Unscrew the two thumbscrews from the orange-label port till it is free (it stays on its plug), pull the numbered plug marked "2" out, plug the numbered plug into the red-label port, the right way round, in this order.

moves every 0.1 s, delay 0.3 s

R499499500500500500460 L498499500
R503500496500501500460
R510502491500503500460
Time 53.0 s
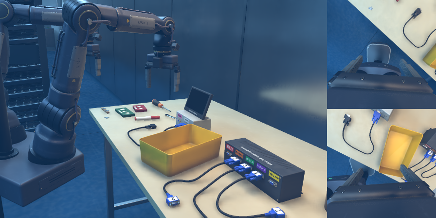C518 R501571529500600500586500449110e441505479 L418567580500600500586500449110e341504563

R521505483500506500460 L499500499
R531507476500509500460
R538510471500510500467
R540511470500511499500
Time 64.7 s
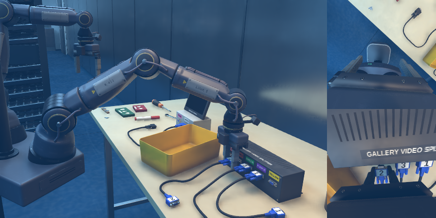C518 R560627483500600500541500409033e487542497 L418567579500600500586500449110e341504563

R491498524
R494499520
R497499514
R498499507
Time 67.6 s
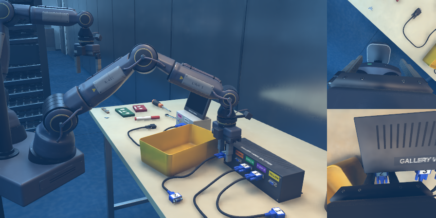C518 R559628498503600501543500410033e485539502 L418567580500600500586500449110e341504563

hold
R499497500
R499490500
R498479499
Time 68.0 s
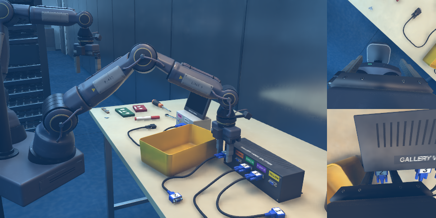C518 R558627497503600501543500410044e484538502 L418567580500600500586500449110e341504563

R496466499
R494458499
R490455499
R486458498
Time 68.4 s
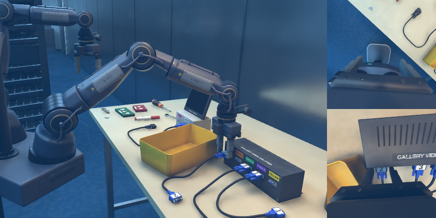C518 R558622497503600501543500410044e483537502 L418567580500600500586500449110e341504563

R483465498
R484475498
R489486499e491491502
Re497498504
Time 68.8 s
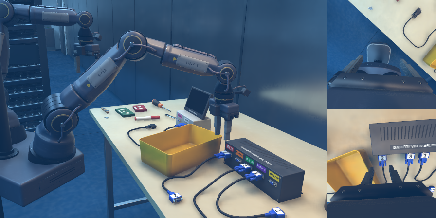C518 R554604497503600502543500410044e477528500 L418567580500600500586500449110e341504563

hold
hold
hold
hold
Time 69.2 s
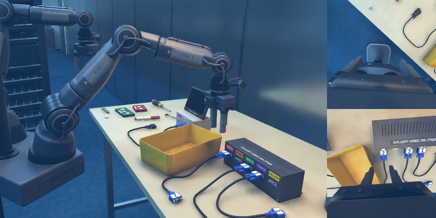C518 R550599497503600501543500410044e472523500 L418567580500600500586500449110e341504563

hold
hold
hold
hold
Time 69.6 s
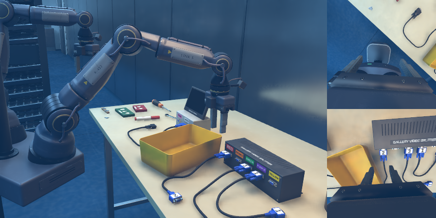C518 R550600497503600501543500410044e472524500 L418567580500600500586500449110e341504563

hold
hold
hold
hold
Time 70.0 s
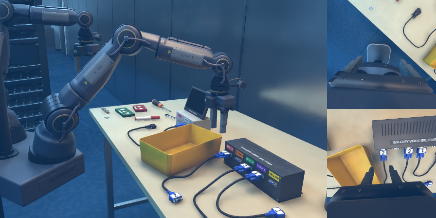C518 R550600497503600501543500410044e472524500 L418567580500600500586500449110e341504563

done
